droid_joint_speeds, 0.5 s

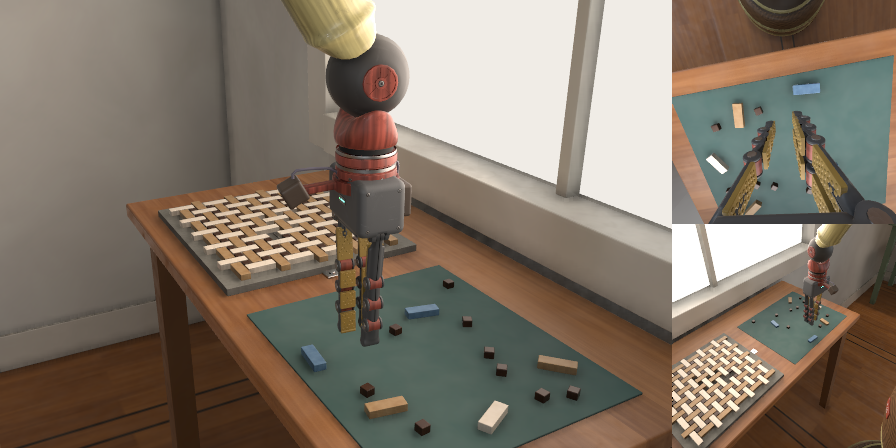R joints 31 26 35 88 1 31 -5, 518 -289 67, 0 1 -100, 46 89 1, 24. Torso joints 249. Camera -22 -734 469, 69 62 -38, 67 -74 0

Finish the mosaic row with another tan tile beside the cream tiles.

[0.25, 0.08, 0.02, -0.05, -0.01, -0.05, -0.16, 0.81, 0.000]
